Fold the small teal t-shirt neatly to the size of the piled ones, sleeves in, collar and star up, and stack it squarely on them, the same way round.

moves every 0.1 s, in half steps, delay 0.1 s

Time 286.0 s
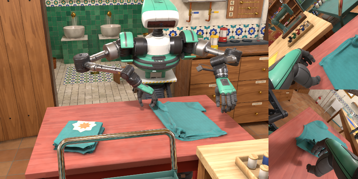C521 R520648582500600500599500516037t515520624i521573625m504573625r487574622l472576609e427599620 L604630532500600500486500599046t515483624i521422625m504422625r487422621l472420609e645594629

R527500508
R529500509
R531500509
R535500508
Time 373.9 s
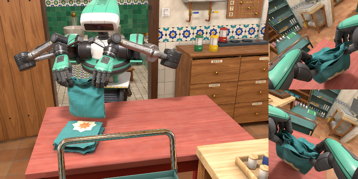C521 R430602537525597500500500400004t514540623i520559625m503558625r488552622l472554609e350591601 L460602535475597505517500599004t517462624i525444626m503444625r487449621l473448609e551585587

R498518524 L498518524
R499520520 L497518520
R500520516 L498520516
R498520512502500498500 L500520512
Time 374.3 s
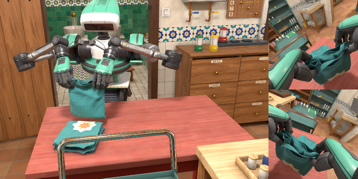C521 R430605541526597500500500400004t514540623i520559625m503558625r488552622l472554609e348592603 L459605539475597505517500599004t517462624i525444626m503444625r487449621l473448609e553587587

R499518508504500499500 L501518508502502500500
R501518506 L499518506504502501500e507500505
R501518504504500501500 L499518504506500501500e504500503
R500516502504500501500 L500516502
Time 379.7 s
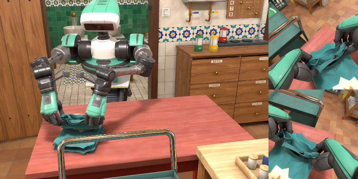C521 R426631503529589535501537407004t514540623i520559625m503558625r488552622l472554609e379594585 L456631500477589540517463591004t517462624i525444626m503444625r487450621l473448609e516590574

R500500500502500500500
hold
hold
hold
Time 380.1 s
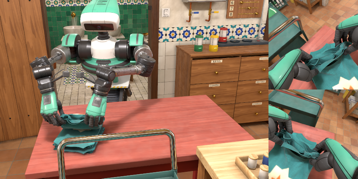C521 R426631503529589536501538407004t514540623i520559625m503558625r488552622l472554609e380594585 L456631500477589540517463591004t517462624i525444626m503444625r487450621l473448609e516591575

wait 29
R500502498 L500502498
R501504494 L499506494
R499508492 L500508490
R500510490 L500510490
R500512490 L500510490
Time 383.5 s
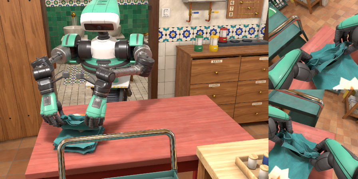C521 R426632502529589536501538407004t514540623i520559625m503558625r488552622l472554609e381594585 L456632499477589541517463591004t517462624i525444626m503444625r487450621l473448609e514591574

R502510490 L500512490
R500512488 L500512488
R500512488498500500500 L500512488
R500514490 L500512488498500500500
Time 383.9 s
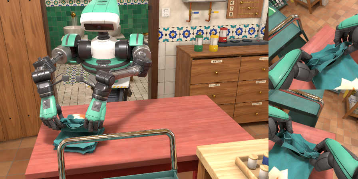C521 R426635499529589536501538407004t514540623i520559625m503558625r488552622l472554609e385594584 L456635496477588541517462591004t517462624i525444626m503444625r487450621l473448609e509590574

R500514490 L500512490496500499500
R500512490498500500500 L499512492
R501510492496500501500 L501512492498500500500
R499510494 L501510492498498500500
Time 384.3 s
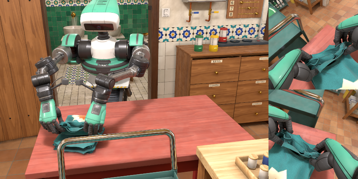C521 R426638497529589535501536407004t514540623i520559625m503558625r488552622l472554609e387594583 L456638494478589539517464592004t517462624i525444626m503444625r487450621l473448609e506591574

R499508494 L499508494
R499504496 L498504498498500500500
hold
L502500500
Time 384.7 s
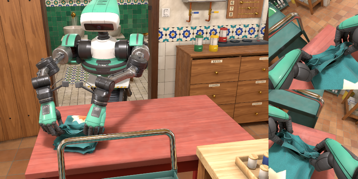C521 R426639495529590534501535406004t514540623i520559625m503558625r488552622l472554609e388594583 L455639493477590538517465592004t517462624i525444626m503444625r487450621l473448609e505591575

hold
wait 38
R502502502 L500502502
R501504504498500500500t504525489i501484494 L501504504t502469486
R499504504t503521491i501486495m501492497 L501506504t501476490i495513494m501507497r500499500l499498500
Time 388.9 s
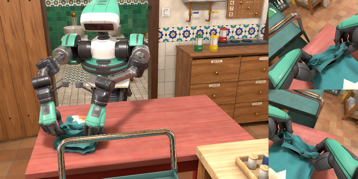C521 R426640496529590534501535406004t514540623i520559625m503558625r488552622l472554609e387595583 L456640493477590538517465592004t517462624i525444626m503444625r487450621l473448609e506592574

R499504504498500500500t503519492i500487495m501493497 L501504504498500500500t499491497i496505498m501502499r500495500l499494500
R500502500496500499500t502514495i499490497m501494498r500502500l500501500 L500502500496500501500t499502500i498498499m501498500r500492500l500493500
R500502498494500501500t500503499i499497499m500498499r500506500l500505500 L500502498494500501500i499499499l500493500
R501500496492500501500t500494501i500503500m500503500r500507499l501507500 L499500496492500501500t499506500i499495499m500495500r500493500l500493500
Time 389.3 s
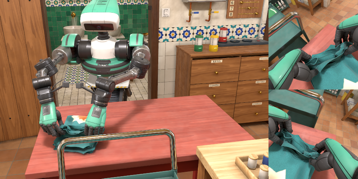C521 R426641496529590532501533406004t515539623i521558625m504558626r488552622l472554609e385596584 L456641493477590536517467593006t516463624i522442626m504442625r487445621l472443609e509593574

R499502496492500501500t500495501i500502500m500501500r500506500l500506500e483500503 L499500496492500501500t499504500i499497500m500497500r500497500l500496500
R499500494492500501500t500490501i500506500m500506500r500508500l500508500 L499500496492500501500t499508500i500493500m500493500r500494500l500494500e516500499
R501498494492500501500t500494500i500502500m500502499r500504500l500504500 L499500496492500501500t500503500i500497500m500498500r500497500l500497500e516498500
R501500496490502500500t500491500i500506500m500506500r500507500l500508500 L501498494490500500500t500505500i500495500m500495500r500493500l500493500e518500501
